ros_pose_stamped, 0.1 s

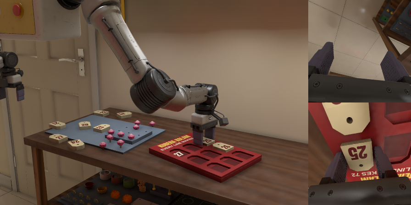R 335 -492 34, 0 0 -100, -97 25 0, 55. L 180 400 118, 0 0 -100, 22 -98 0, 94. Camera -797 -981 499, 82 51 -26, 53 -85 -1
right_pose: {position: {x: 0.3352, y: -0.4918, z: 0.0338}, orientation: {x: -0.611, y: 0.792, z: -0.001, w: 0.002}}
right_gripper: {position: 0.0554}
left_pose: {position: {x: 0.1799, y: 0.3998, z: 0.1181}, orientation: {x: 0.994, y: 0.108, z: 0.001, w: 0.001}}
left_gripper: {position: 0.0940}

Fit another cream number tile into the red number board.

right_pose: {position: {x: 0.3341, y: -0.4901, z: 0.0478}, orientation: {x: -0.611, y: 0.791, z: -0.001, w: 0.003}}
left_pose: {position: {x: 0.1798, y: 0.3999, z: 0.1182}, orientation: {x: 0.994, y: 0.108, z: 0.001, w: 0.001}}
